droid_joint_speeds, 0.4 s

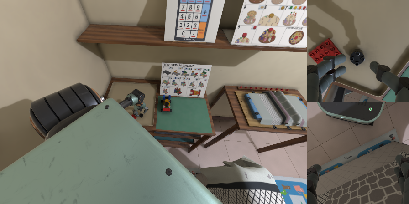R joints -29 11 64 16 -36 -23, 103 -331 688, 0 0 -100, 97 26 0, 126, tips 0 -75 146, 12 74 147, -12 74 147. L joints -8 29 81 30 -75 147, 354 434 859, -1 0 -100, 88 -48 -1, 41, tips 0 30 145, 12 -29 146, -12 -28 146. Torso joints 935. Base. Head 44 56. Camera 102 50 1685, 40 39 -83, 69 -72 0

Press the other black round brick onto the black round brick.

[0.00, 0.00, 0.00, 0.00, 0.00, 0.00, 0.00, 0.000, 0.000, 0.000, 0.000, 0.000, 0.000, 0.000, 0.000, 0.000, 0.07, -0.10, -0.26, -0.06, 0.20, -0.08, 0.68, 0.000, 0.000, 0.000, 0.000, 0.000, 0.000, 0.000, 0.000, 0.000, 0.000, 0.000, 0.000, 0.000, 0.00, 0.00]
